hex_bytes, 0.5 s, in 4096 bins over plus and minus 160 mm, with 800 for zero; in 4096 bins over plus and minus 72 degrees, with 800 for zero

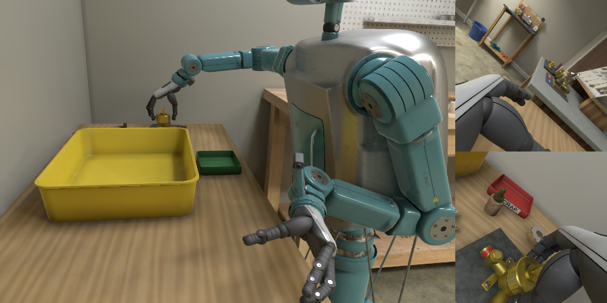R -231 320 1303, 1 100 0, -100 1 -9, 60, tips 15 9 125, 21 84 126, 4 84 125. L 85 312 420, -78 13 -61, -62 -17 77, 96, tips 15 12 123, 21 -106 124, 4 -106 125. Base. Camera 390, 1 33 95, 100 -4 0

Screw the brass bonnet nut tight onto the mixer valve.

7ED7EE7FD8017FA2EF600800800800800800800800800800800800800800800800000800800800800800800800800800800800800
